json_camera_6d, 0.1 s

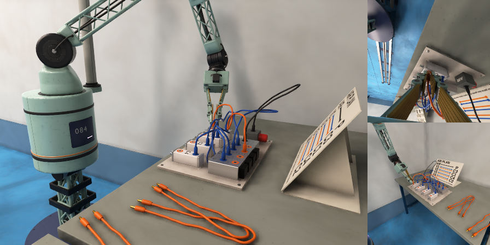R 138 -15 1188, -10 91 -41, 99 4 -14, 11. Base. Camera 1208, 0 -96 -29
{"arm": {"position": [0.138, -0.015, 1.188], "rotation": [0.111, 0.416, 0.903, 0.989, 0.045, -0.143], "gripper": 0.011}, "base": [0.000, 0.000, 0.000]}

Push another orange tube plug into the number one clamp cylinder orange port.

{"arm": {"position": [0.136, -0.015, 1.186], "rotation": [0.122, 0.318, 0.940, 0.989, 0.044, -0.143], "gripper": 0.000}, "base": [0.000, 0.000, 0.000]}
